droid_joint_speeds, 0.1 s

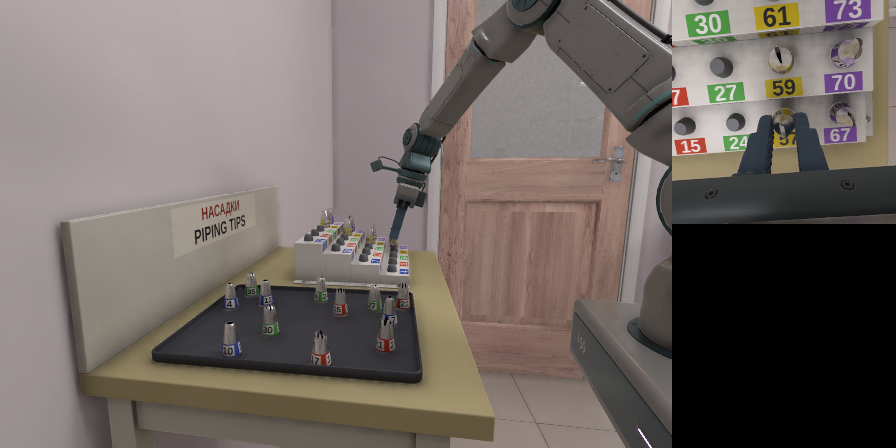R joints 53 36 6 94 13 43 -65, 481 -398 69, 25 5 -97, 14 -99 -1, 18. Torso joints 527. Camera 336 484 233, 31 -94 -16, -95 -32 -1

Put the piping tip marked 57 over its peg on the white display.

[0.02, 0.02, 0.00, -0.03, 0.00, 0.02, -0.02, 0.86, 0.000]
